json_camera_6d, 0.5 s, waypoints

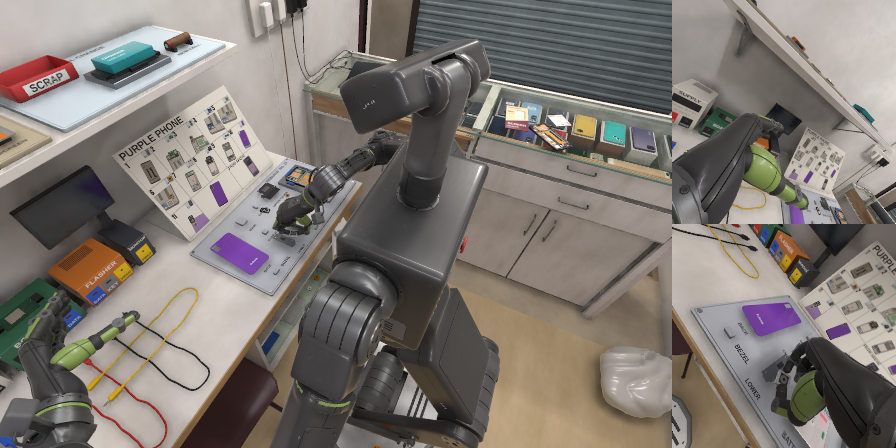R -121 29 971, 0 65 76, -100 -5 4, 9, tips 18 29 106, 18 63 108, 6 44 67, -10 41 59, -21 41 54. L -365 128 513, 19 -61 77, 97 22 -7, 96, tips 15 12 123, 21 -106 124, 4 -106 125, -13 -107 122, -28 -104 102. Base. Camera 773, -1 -66 -75
{"right": {"position": [-0.121, 0.029, 0.971], "rotation": [-0.064, 0.758, -0.649, -0.998, -0.046, 0.044], "gripper": 0.009, "thumb": [0.018, 0.029, 0.106], "index": [0.018, 0.063, 0.108], "middle": [0.006, 0.044, 0.067], "ring": [-0.010, 0.041, 0.059], "little": [-0.021, 0.041, 0.054]}, "left": {"position": [-0.365, 0.128, 0.513], "rotation": [0.129, -0.763, -0.633, 0.973, 0.221, -0.068], "gripper": 0.096, "thumb": [0.015, 0.012, 0.123], "index": [0.021, -0.106, 0.124], "middle": [0.004, -0.106, 0.125], "ring": [-0.013, -0.107, 0.122], "little": [-0.028, -0.104, 0.102]}, "base": [0.000, 0.000, 0.000]}

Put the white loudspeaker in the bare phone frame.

{"right": {"position": [-0.069, -0.071, 1.043], "rotation": [0.538, 0.629, -0.561, -0.843, 0.401, -0.359], "gripper": 0.006, "thumb": [0.017, 0.030, 0.105], "index": [0.018, 0.060, 0.107], "middle": [0.006, 0.044, 0.067], "ring": [-0.010, 0.041, 0.059], "little": [-0.020, 0.040, 0.054]}, "left": {"position": [-0.364, 0.128, 0.513], "rotation": [0.130, -0.763, -0.633, 0.973, 0.221, -0.067], "gripper": 0.096, "thumb": [0.015, 0.012, 0.123], "index": [0.021, -0.106, 0.124], "middle": [0.004, -0.106, 0.125], "ring": [-0.013, -0.107, 0.122], "little": [-0.028, -0.104, 0.102]}, "base": [0.000, 0.000, 0.000]}
